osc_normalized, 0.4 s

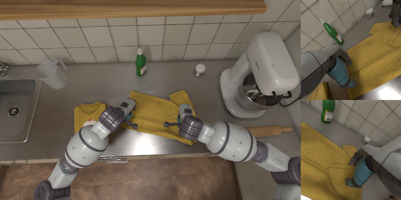R 740 42 56, -4 -1 -100, 99 -10 -4, 53, tips 21 22 153, 30 94 154, 6 96 154. L 731 324 51, -3 0 -100, -99 11 3, 56, tips 21 -19 153, 30 -95 155, 6 -96 155. Camera 440 171 941, 40 6 -91, 14 -99 0

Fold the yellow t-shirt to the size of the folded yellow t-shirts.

[0.107, 0.096, -0.068, 0.012, 0.008, -0.031, 0.11, 0.002, 0.009, 0.002, 0.000, 0.000, -0.001, 0.000, -0.002, 0.008, 0.070, -0.018, -0.058, 0.002, 0.006, -0.018, 0.36, 0.000, -0.034, 0.000, 0.000, 0.044, -0.003, 0.000, 0.042, -0.003]
